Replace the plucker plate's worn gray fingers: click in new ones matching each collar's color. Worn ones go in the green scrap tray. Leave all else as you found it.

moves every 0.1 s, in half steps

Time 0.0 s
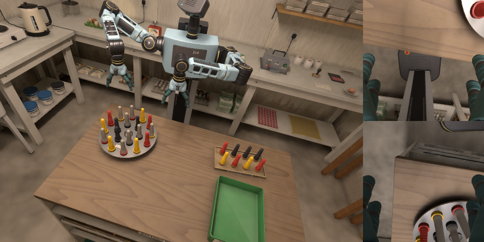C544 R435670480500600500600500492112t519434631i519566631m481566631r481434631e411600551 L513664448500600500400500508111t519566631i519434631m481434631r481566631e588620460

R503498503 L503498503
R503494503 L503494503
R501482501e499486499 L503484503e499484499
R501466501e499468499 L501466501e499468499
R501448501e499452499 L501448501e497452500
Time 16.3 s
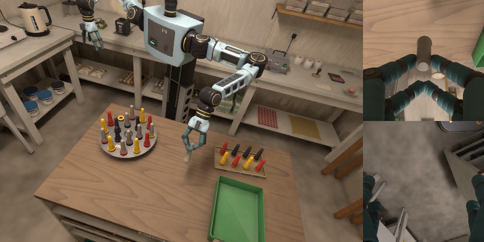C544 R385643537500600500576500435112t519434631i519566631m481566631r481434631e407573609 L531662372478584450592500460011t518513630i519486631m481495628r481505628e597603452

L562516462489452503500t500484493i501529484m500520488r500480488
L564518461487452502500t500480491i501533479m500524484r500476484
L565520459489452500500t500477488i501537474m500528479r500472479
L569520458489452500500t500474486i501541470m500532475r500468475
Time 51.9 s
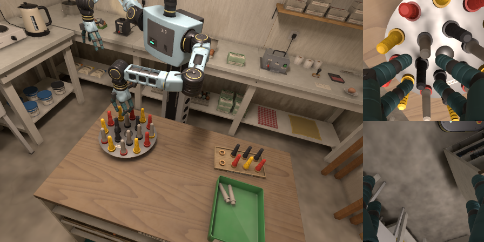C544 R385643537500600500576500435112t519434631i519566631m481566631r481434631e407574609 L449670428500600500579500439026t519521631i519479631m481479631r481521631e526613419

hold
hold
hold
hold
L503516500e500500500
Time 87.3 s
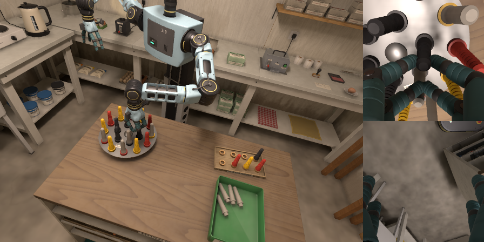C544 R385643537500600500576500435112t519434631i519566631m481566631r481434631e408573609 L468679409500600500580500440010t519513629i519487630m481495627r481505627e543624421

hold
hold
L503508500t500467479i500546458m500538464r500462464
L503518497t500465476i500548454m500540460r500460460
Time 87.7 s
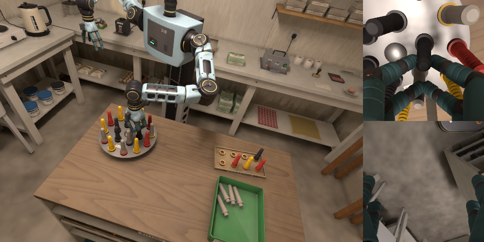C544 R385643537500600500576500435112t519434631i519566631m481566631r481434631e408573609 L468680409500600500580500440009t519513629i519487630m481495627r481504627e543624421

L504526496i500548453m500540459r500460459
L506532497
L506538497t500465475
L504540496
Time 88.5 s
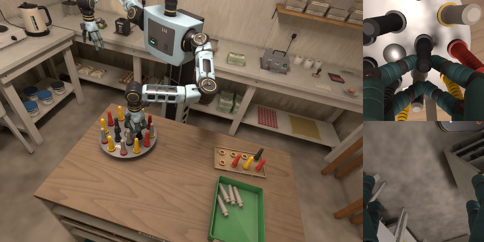C544 R385643538500600500576500435112t519434631i519566631m481566631r481434631e407573609 L468681409501600501580500440009t519513628i519488629m481495627r481504627e543625421

L503506500
L503500500t500472483i500540469m500534471r500467471
L501500501t500490496i500516493m500513493r500487493
Lt500501500i500499500m500499500r500501500
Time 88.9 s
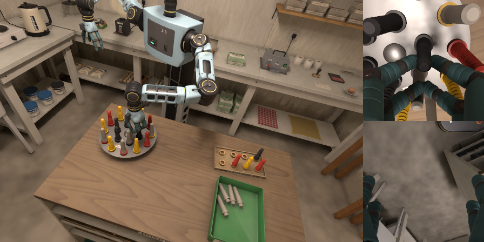C544 R385643537500600500576500435112t519434631i519566631m481566631r481434631e407573609 L468680409501600501580500440011t519514629i519487629m481494628r481505628e543625421

Lt500503500i500497500m500497500r500503500
Lt500504500i500496500m500496500r500504500
hold
hold
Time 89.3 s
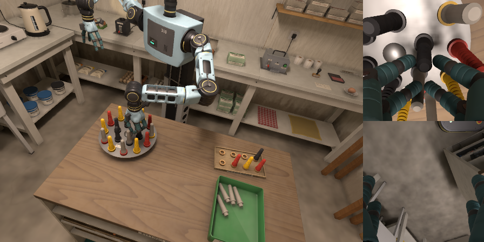C544 R385643537500600500576500435112t519434631i519566631m481566631r481434631e408573609 L468681409500600500580500440018t519518629i519483629m481491628r481509628e543625421

Lt500500501i500498501m500492502r500508502
Lt500501501i500497501m500490502r500510502
Lt500502501i500497501m500491502r500510502
Lt500502501i500497501m500494501r500507502
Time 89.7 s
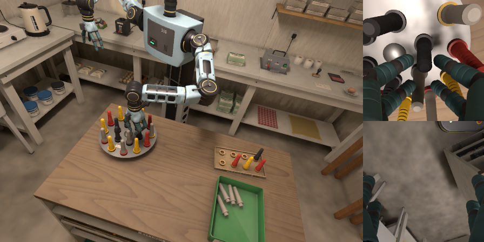C544 R385643537500600500576500435112t519434631i519566631m481566631r481434631e408573609 L468681409500600500580500440023t519520630i519480630m481482630r481518630e543625421

Lt500502501m500496501
hold
hold
L503478500
L500456497500498500500
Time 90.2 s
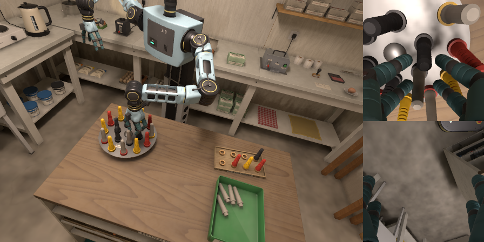C544 R385643537500600500576500435112t519434631i519566631m481566631r481434631e408573609 L468679409500600500580500440026t519521631i519479631m481479631r481521631e543625421

L487438482500490500500
L472434466500482500500
L462452456500474500500
L460474452499472501500
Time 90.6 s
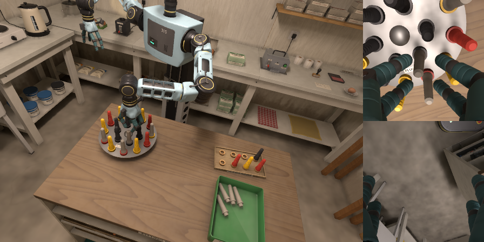C544 R385643537500600500576500435112t519434631i519566631m481566631r481434631e408573609 L463670404501600500586500449026t519521631i519479631m481479631r481521631e539622420

L465492459499476501500
L473502467499482501500
L484504479
hold
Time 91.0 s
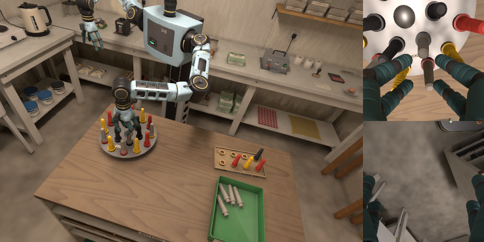C544 R385643537500600500576500435112t519434631i519566631m481566631r481434631e408573609 L458670398500600500590500457026t519521631i519479631m481479631r481521631e532621420

hold
hold
hold
L503516500
L504534501
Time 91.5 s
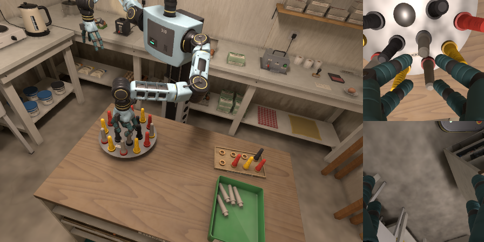C544 R385643537500600500576500435112t519434631i519566631m481566631r481434631e408573609 L458671398500600500591500458026t519521631i519479631m481479631r481521631e532621420

L504548501
L504550501t500495500i500505500m500505500r500494500
L503540500t500496500i500503499m500504499r500496499
L503526500t500489496i500517494m500517494r500483494
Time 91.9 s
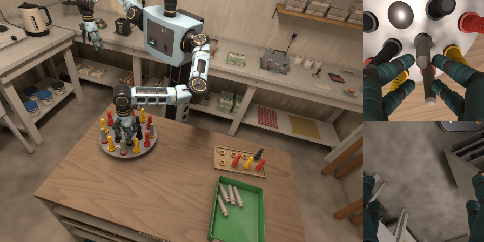C544 R385643537500600500576500435112t519434631i519566631m481566631r481434631e408573609 L458679398500600500591500458018t519517631i519482630m481483630r481517630e532624421

L501514501t500496500i500504500m500504500r500495500
Lt500500501i500497501
Lt500503502m500499503r500501503
Li500497501
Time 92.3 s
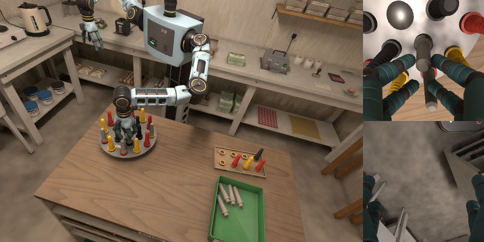C544 R385643537500600500576500435112t519434631i519566631m481566631r481434631e408573609 L458680398500600500591500458018t519517631i519482631m481487631r481512631e532625421

Lt500497499i500504499m500503499r500497499
Lt500485494i500521492m500518491r500481490
Lt500495500i500504500m500501500r500499500
Lt500495498i500507497m500505498r500495498
L503494500t500483492i500526487m500521488r500479488
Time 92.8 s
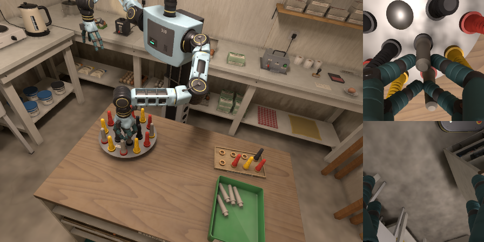C544 R385643537500600500576500435112t519434631i519566631m481566631r481434631e408573609 L458680398500600500591500458013t519514631i519485631m481492629r481507629e532625421

L503488500t500472482i500540471m500536472r500464471
L501470501t500471482i500542469m500536470r500464469
L503450503
L513428498i500542468m500536470r500464469
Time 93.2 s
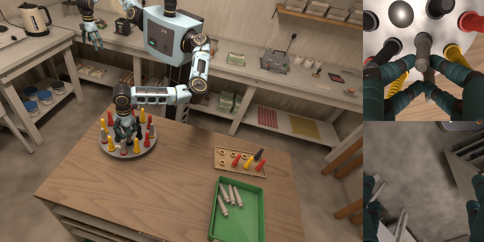C544 R385643537500600500576500435112t519434631i519566631m481566631r481434631e408573609 L458676398500600500591500458010t519512630i519486630m481495628r481504628e532624420

L527402492
L549388480500498500500
L571390471497496500500
L596418461493492499500
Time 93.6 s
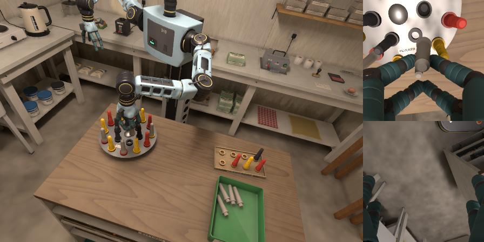C544 R385643537500600500576500435112t519434631i519566631m481566631r481434631e408573609 L464660395499600499591500458010t519512630i519486630m481495628r481504628e537617419

L617452453489488500500
L628484447484482499500
L635506446482478499500
L634516447479476499500
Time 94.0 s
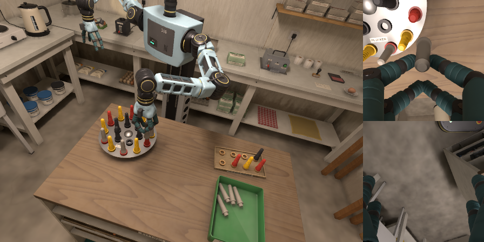C544 R385643537500600500576500435112t519434631i519566631m481566631r481434631e408573609 L484655387499600491594498467010t519512630i519486630m481495628r481504628e554614420

L634520447476476499500
L633520449474474498500
L633520449473472500500
L634522450473470500500
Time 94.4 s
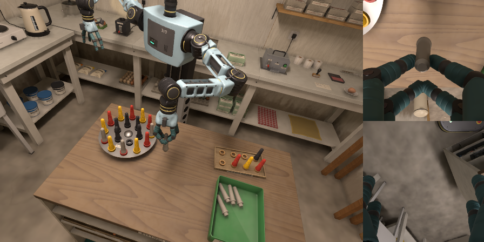C544 R385643537500600500576500435112t519434631i519566631m481566631r481434631e408573609 L506658377502597477598494481010t519512630i519486630m481495628r481504628e571611427

L634522450470470500500
L634524450470468500500
L633524451470468500500
L631526450470470500500
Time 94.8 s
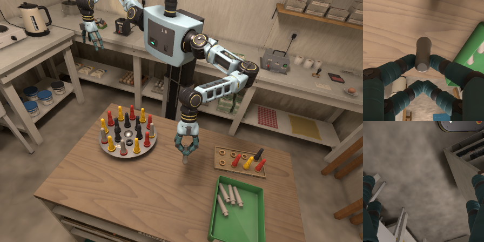C544 R385643537500600500576500435112t519434631i519566631m481566631r481434631e408573609 L525662369506593464600493498010t519512630i519486630m481495628r481504628e584605436

L630526452470470500500
L630528452470470500500
L631528453472472501500
L630532452473474500500e521488525
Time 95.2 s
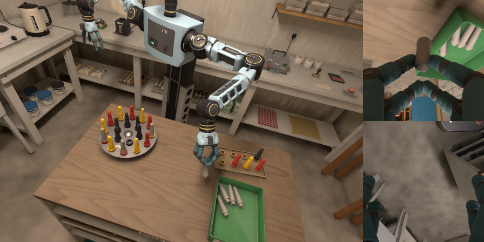C544 R385643537500600500576500435112t519434631i519566631m481566631r481434631e407573609 L549667359514585449598495518010t519512630i519486630m481495628r481504628e590600442

L631534450476474499500
L628538450477476501500
L628540450480478501500
L627544452483482501500
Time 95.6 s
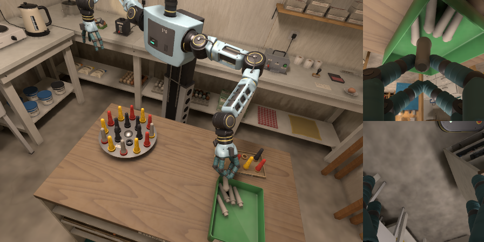C544 R385643537500600500576500435112t519434631i519566631m481566631r481434631e407573609 L571673350521578441595499532010t519512630i519486630m481495628r481504628e592600444

L627544452487488499500
L620548453491492497500t500473484i500542467
L607552455t500474485i500541469m500534472r500466471
L584556466t500487494i500523489m500519489r500481489
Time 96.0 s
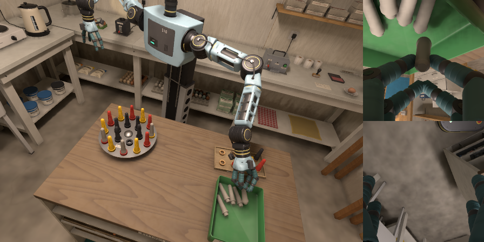C544 R385643537500600500576500435112t519434631i519566631m481566631r481434631e407573609 L591681341525575438593500538010t519512630i519486630m481495628r481504628e589603441

L550554478t500501500i500499500m500499500r500501500
L524542492t500502500i500498500m500498500r500502500
L507524498t500504500i500496500m500496500r500504500
Lt500507500i500493500m500490501r500511501
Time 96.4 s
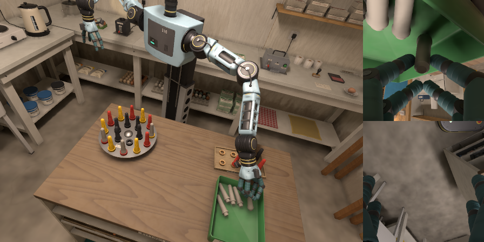C544 R385642537500600500576500435112t519434631i519566631m481566631r481434631e407573609 L597688338525574438593500538015t519515630i519483631m481492629r481507629e586608438

Lt500508501i500493500m500489501r500512501
Lt500504501i500497500m500490501r500511501
Lm500494501r500507501
hold
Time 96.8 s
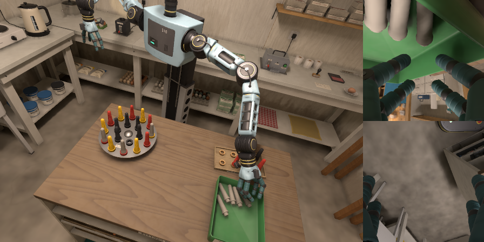C544 R385643537500600500576500435112t519434631i519566631m481566631r481434631e407573609 L598689338526574438593500538028t519522631i519477631m481481630r481519630e586608438

Lm500498501
L497498503
L496498504
hold
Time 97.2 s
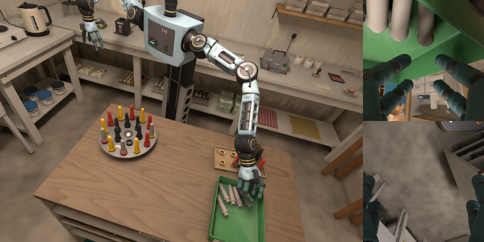C544 R385643537500600500576500435112t519434631i519566631m481566631r481434631e407573609 L597689338525574438592500538027t519521631i519478631m481479631r481521631e586608438

hold
hold
L500494503
L504472507
L509448517503502503500
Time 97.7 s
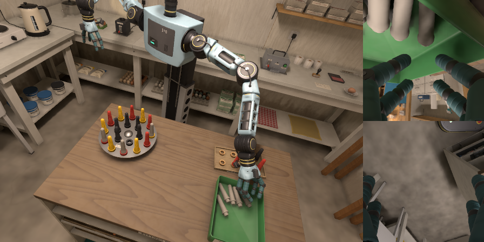C544 R385643537500600500576500435112t519434631i519566631m481566631r481434631e407573609 L597688338525574438592500538027t519521631i519478631m481479631r481521631e586608438

L524436544512504505500
L539438575521508506500
L551448594531512507500
L555458603539516509500e538452562
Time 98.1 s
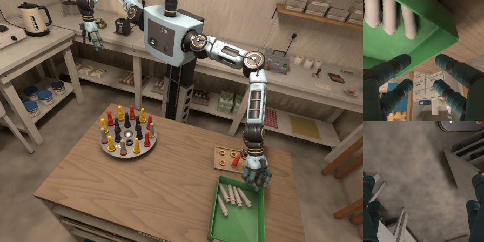C544 R385643537500600500576500435112t519434631i519566631m481566631r481434631e407573609 L601680346522579443593499536027t519521631i519478631m481479631r481521631e593598446

L553470599543518513500
L549476595544518514500
L546484592544518514500
L547488590544518511500
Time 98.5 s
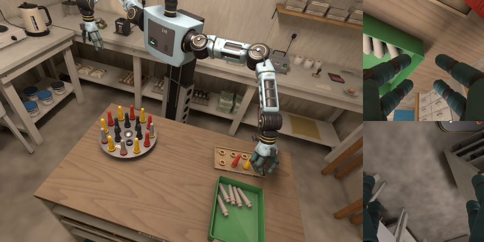C544 R385642537500600500576500435112t519434631i519566631m481566631r481434631e407573609 L611675364512592464597497525027t519521631i519478631m481479631r481521631e597594454

L547494593544518511500
L549500597543518513500
L549506597540516513500
L547510596536514511500
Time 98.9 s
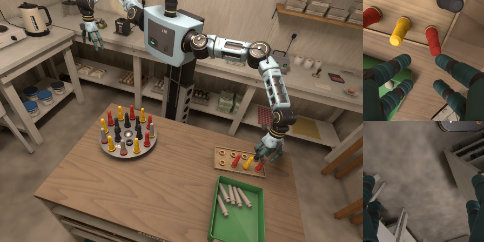C544 R385642537500600500576500435112t519434631i519566631m481566631r481434631e407573609 L619675380504599486599499515027t519521631i519478631m481479631r481521631e598593456

L540512581529510507500
L529512563520508505500e505504510
L517508538e504506507
L509504519
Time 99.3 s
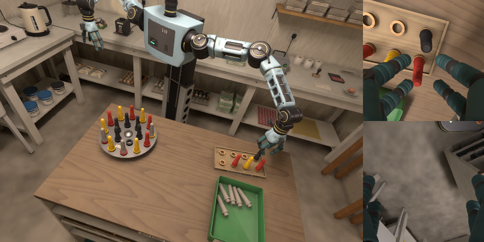C544 R386642537500600500576500435112t519434631i519566631m481566631r481434631e407573609 L625677391499600499600501509027t519521631i519478631m481479631r481521631e599593458

hold
hold
hold
L500516503
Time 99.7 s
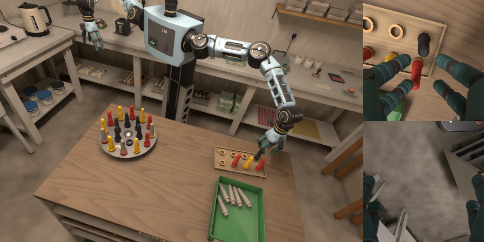C544 R386642537500600500576500435112t519434631i519566631m481566631r481434631e407573609 L625677392499600500600501509027t519521631i519478631m481479631r481521631e599594458

L500532503
L500546503
L500548503t500495500i500505500m500506500r500495500
L500538503t500489500i500511500m500511500r500489500
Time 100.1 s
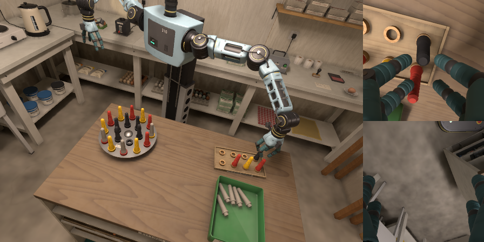C544 R386642537500600500576500435112t519434631i519566631m481566631r481434631e407573609 L625685392499600500600501509022t519519631i519480631m481481631r481519631e598596456

L499524501i500511500m500505500
L499512501t500495500i500504500m500505500r500495500
Lt500496498i500507497m500507497r500494497
Lt500485493i500523489m500522489r500481490
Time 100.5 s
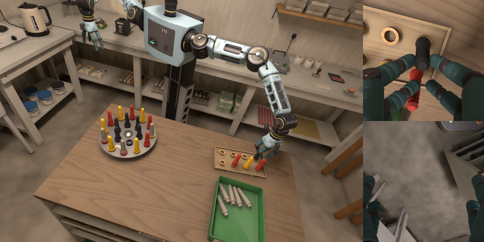C544 R385643537500600500576500435112t519434631i519566631m481566631r481434631e407573609 L625687392499600500600501509013t519513631i519484631m481488631r481511630e598597454

Lt500477487i500535479m500532479r500469480
Lt500475485i500538474m500530478r500471478
Lt500475485i500538474m500530478r500471478
L499484501t500475486r500471479
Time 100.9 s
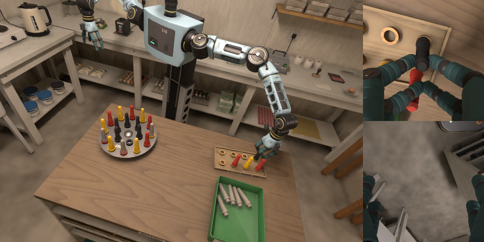C544 R385643537500600500576500435112t519434631i519566631m481566631r481434631e407573609 L625687392499600500600501509009t519511630i519486630m481495628r481505627e598597454

L499458501i500538474
L479434502
L446422505500502500500
L408430505500506500500e509454541
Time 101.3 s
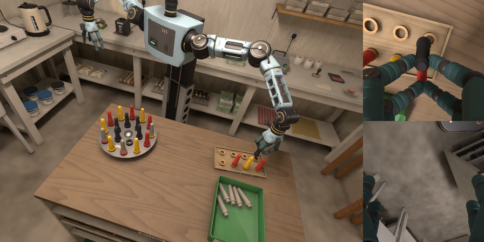C544 R386642537500600500576500435112t519434631i519566631m481566631r481434631e407573609 L620677392500600500600500509009t519511630i519486630m481495628r481505628e599592458

L380444506500508500500e505460535
L364456505500508500500e502468527
L360464506500508500500
L357468506501510501500
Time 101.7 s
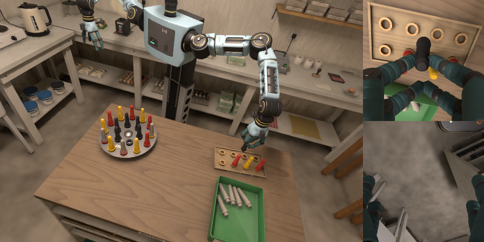C544 R385642537500600500576500435112t519434631i519566631m481566631r481434631e407573609 L599670393501600499600499504009t519511630i519486630m481495628r481505628e600586463

L356470508501512501500
L356472508501512501500
L354472507500512503500
L354472507500514503500e492510473
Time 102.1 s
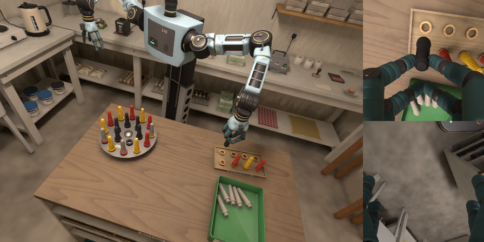C544 R385643537500600500576500435112t519434631i519566631m481566631r481434631e407573609 L575665394501600500600499497009t519511630i519486630m481495628r481505628e598583462

L354472507500514503500e492520465
L356474508501514501500
L357474506501514501500
L357476506501514501500
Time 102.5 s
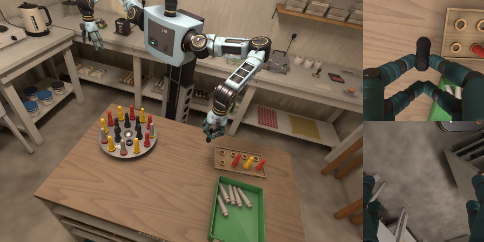C544 R385642537500600500576500435112t519434631i519566631m481566631r481434631e407573609 L551661394501600500599499489009t519511630i519486630m481495628r481505628e596587455

L357476506500514503500
L357478506500514503500
L357478506499514501500
L357478506499514501500
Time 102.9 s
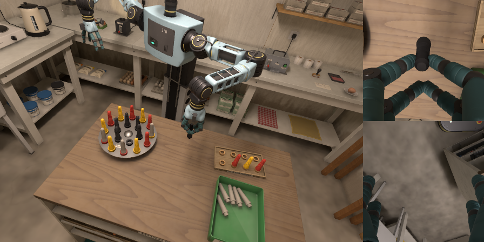C544 R385643537500600500576500435112t519434631i519566631m481566631r481434631e407573609 L528657395501600500598499481009t519511630i519486630m481495628r481505628e590597443

L357478506499514501500
L357480506500514503500
L357480506500514503500e386578426
L357482509499512501500
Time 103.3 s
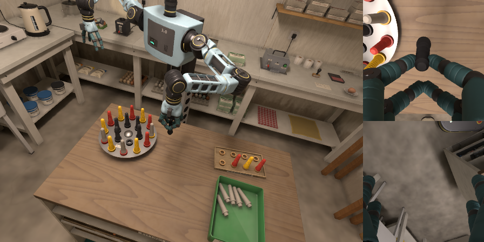C544 R385643537500600500576500435112t519434631i519566631m481566631r481434631e407573609 L507655396500600501597500474009t519511630i519486630m481495628r481505628e575613429

L356482508499512501500
L356488508499512501500e365528454
L356498508499512501500t500476487i500539473e369514465
L362520508499510501500e372510476
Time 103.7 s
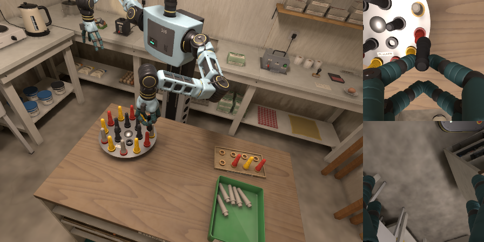C544 R385643537500600500576500435112t519434631i519566631m481566631r481434631e408573609 L483653397500600501595500468009t519511630i519486630m481495628r481505628e552619421

L370546507499508501500
L387570507499506501500
L408586505499506501500
L435586502
